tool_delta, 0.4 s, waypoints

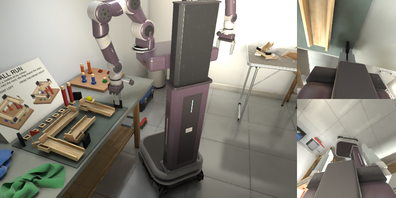R 530 469 1415, 0 100 0, 69 0 -72, 94. L -182 642 1020, -1 100 0, 26 0 96, 7. Base. Camera 690, 0 52 85, 100 0 0

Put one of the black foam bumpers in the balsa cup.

R500500500 L513522462500500501493 B500500500
